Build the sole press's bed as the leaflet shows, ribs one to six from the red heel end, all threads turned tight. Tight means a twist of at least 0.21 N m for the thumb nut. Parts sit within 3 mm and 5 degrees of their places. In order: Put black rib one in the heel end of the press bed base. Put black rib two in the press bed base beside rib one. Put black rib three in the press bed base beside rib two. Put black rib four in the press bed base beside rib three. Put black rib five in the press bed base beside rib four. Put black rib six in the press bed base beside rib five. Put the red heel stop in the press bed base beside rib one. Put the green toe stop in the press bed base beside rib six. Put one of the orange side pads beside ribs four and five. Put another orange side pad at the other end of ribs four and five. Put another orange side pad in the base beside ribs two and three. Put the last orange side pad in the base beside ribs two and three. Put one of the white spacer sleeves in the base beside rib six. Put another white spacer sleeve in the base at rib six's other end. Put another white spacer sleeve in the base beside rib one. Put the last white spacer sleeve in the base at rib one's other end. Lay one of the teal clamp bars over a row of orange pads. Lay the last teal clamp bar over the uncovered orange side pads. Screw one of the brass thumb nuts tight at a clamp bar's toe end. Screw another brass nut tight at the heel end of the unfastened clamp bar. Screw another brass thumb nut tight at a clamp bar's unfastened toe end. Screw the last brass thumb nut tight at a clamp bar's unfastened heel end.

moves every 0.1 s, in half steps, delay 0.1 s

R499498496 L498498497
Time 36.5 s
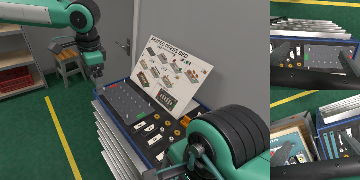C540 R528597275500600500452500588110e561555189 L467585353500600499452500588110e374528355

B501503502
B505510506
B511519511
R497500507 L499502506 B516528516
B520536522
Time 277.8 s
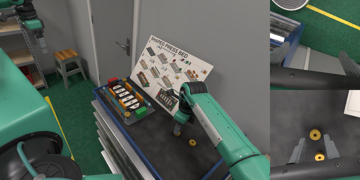C540 R553642348499600499564501577040e566586257 L392584414500600499428500569110e301548411

R498502499
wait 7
R498498499
hold
hold
hold
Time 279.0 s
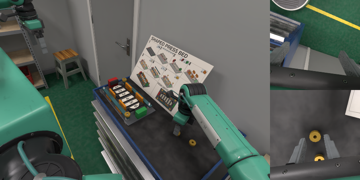C540 R553642349499600499564501577040e566586257 L392584414500600499428500569110e301548411

R499514497e501498503
R499530497
R499530497
R498522499
hold
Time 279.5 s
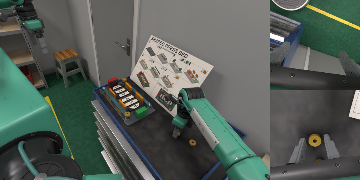C540 R553648349499600499564501577040e566587257 L392584414500600499428500569110e301548411

R499502497
R499498497501500498477
hold
hold
hold
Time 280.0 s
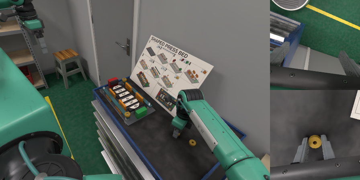C540 R552649349500600500564501577027e566587257 L392584414500600499428500569110e301548411

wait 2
R498484499500498500500
R495464504500492500500
R485444516500468500500
R473434530500442500500
R466446540500424500500
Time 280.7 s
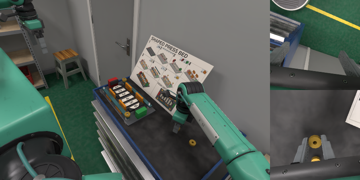C540 R549638352500600500543500590027e566584261 L392584414500600499428500569110e301548411

R460464546499416502500
R459480547499412502500
R462488547502412501500e496492560
R463494545502412501500e495494554
R461496544502412501500e493494558
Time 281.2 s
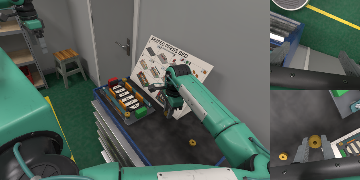C540 R540633364500600499470501595027e566581274 L392584414500600499428500569110e301548411

R460498546502412501500e491500557
R462498547502412501500e488500562
R460500546502410501500
R461500544502412501500
R462502542500418500500
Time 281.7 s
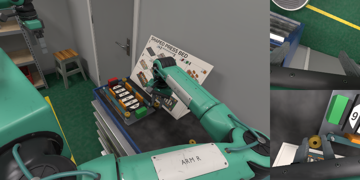C540 R528633379500600500405500532027e563581292 L391584414500600499428500569110e301548411

R468504537500428500500
R479508524502450501500
R488510511502472501500
R496506502500488500500
R499500497
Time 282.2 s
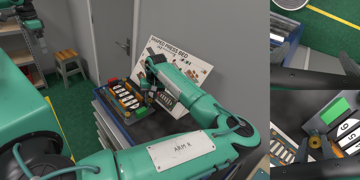C540 R523635386499600500400499491027e560582300 L391584414500600499428501569110e301548411

hold
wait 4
R502498497
hold
hold
hold
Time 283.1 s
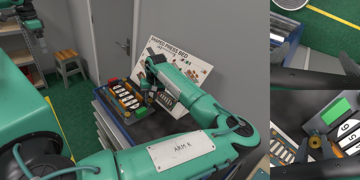C540 R523635385500600500400500491027e560582300 L391584414500600499428501569110e300548411

R499502497
R499506497
R499508497501508498500
R499508497501518498500
R501506496500522500500
R501506496500522500500
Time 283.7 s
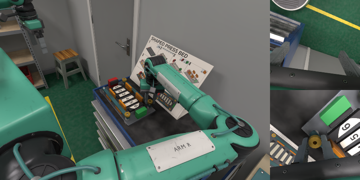C540 R523637385500600500400500500027e560583300 L391584414500600499428501569110e300548411

R499506497502522501500
R499506497502530501504
R499504497500562500500
R501502498500596500500
R499502497500612500500
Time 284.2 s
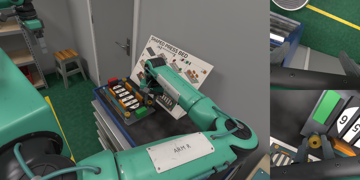C540 R523639385500600500405500532027e560584300 L391584414500600499428501569110e300548411

R499502497498614499500
R499502497498616499500
R499502497500616500500
R499502497500616500500
R499502497500616500500
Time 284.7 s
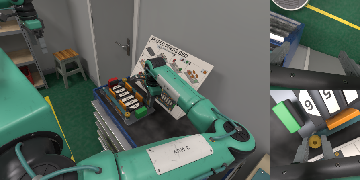C540 R523639385499600500484500599027e560587300 L391584414500600499428500569110e301548411

R499502497501614498500
R499502497498614499500
R499502497498616499500e498504503
R498502499500616500500
R500502500500616500500
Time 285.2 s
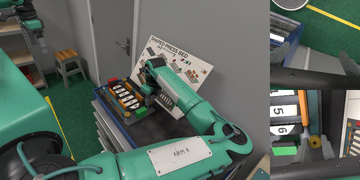C540 R523639385500600500581501559027e559589300 L391584414500600499428501569110e301548411

R501502498501614498500
R501502498501614498500
R501500498500616500500
R501500498498616499500
R501500498498614499500
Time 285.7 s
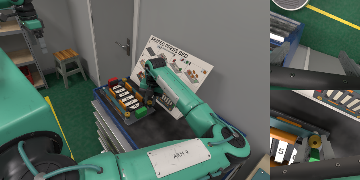C540 R523639385499600500589501454027e559592299 L391584414500600499428501569110e301548411

R501500498499614497500
R501500498499614497500
R501500498501616498500
R501500498500616500500
R501500498500616500500
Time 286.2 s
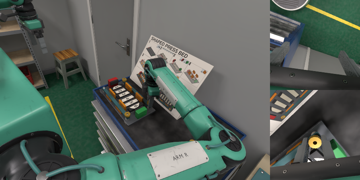C540 R523639385500600500488500401027e558596300 L391584414500600499428501569110e301548411

R501500498500606500500
R502500497498566499500
hold
R501500498500504500500
hold
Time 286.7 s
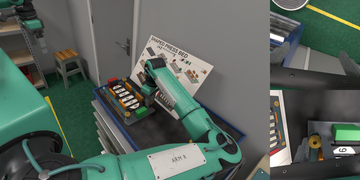C540 R523639385500600500432500426027e557598300 L391584414500600499428501569110e301548411

hold
R501496498500450500510
R501494498502400501508
R499494497502384501500
R499496494500384500500
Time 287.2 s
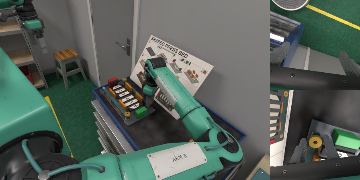C540 R523638386500600500463500407037e558597300 L391584414500600499428500569110e301548411

R501496496500384500500
R499496497502382501500
R499498497502382501500
R499498497502384501500
R499498497500384500500
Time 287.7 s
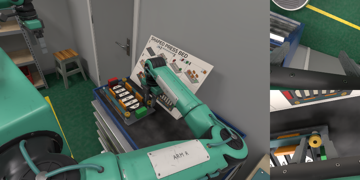C540 R523638386500600500576500434035e559592300 L391584414500600499428501569110e301548411

R499498497500384500500
R499498497501384503500
R502498497501384503500
R502498497500384500500e502484501
R499498497500384500500
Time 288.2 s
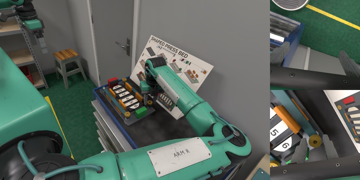C540 R523638385499600500592501539035e559589300 L391584414500600499428501569110e300548411

R498498499502384501500
R499500497502382501500
R501498496500382500500
R499496497500384500500
R499498497501384503500
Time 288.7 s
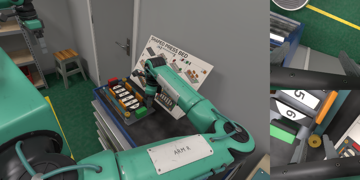C540 R523638385500600500515500599035e560587300 L391584414500600499428501569110e300548411

R499498497499384502500
R501498498500384500500
R499498497502384501500
R501498496502384501500
R501498496500400500486
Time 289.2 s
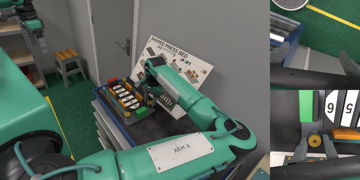C540 R523638386500600500418500557035e560585300 L391584414500600499428501569110e300548411

R499498497500482500500
R501498498500570500500
R501498498500610500500
R501498498498616499495
R501498498500618500500
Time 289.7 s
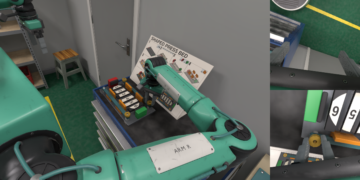C540 R523638385500600500430500571026e560586300 L391584414500600499428501569110e301548411

R499500497501616498500e500502500
R499500497499616497500
R499500497498618499500
R499500497500618500500
R499500497501616498500
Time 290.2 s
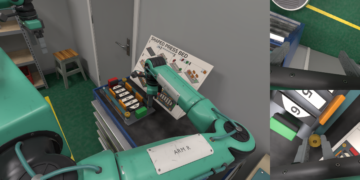C540 R523638385500600500523500597026e560587300 L391584414500600499428500569110e301548411

R501500498501616498500
R501500498500618500500
R501500498500616500500
R501500498499616497500
R501500498499616497500
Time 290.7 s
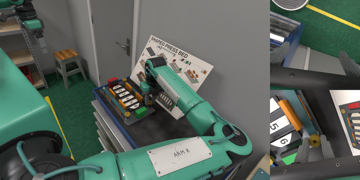C540 R523638385499600500599501511026e559590300 L391584414500600499428501569110e301548411

R501500498501618498500
R501500498501618498500
R501500498500618500500e498506503
R501500498498616499500
R501500498499616497500
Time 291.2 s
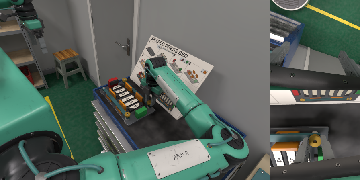C540 R523638385499600500562501421026e559592300 L391584414500600499428500569110e301548411

R501500498499616497500
R501500498500616500500
R501500498500616500500
R501500498498608499500
R501500498500568500500
